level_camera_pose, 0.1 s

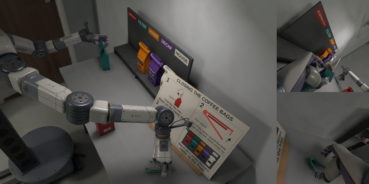R 120 834 401, 0 100 0, 0 0 -100, 62, tips 15 8 124, 24 85 126, 6 85 125, -10 40 66, -21 39 60. L -220 723 1158, 26 -9 -96, -97 0 -26, 22, tips 16 -21 124, 15 -72 126, 6 -43 75, -10 -40 66, -22 -39 59. Base. Camera 891, 1 71 71, 100 -1 0
R530708350500600500500500400062t500500500i500500500m500500500r500500500l500500500 L445681539526491404403500474022t500500500i500500500m500500500r500500500l500500500 B500500500

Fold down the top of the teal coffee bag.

Rr500500499 L445681540526492404403500474022t499500500r500499500
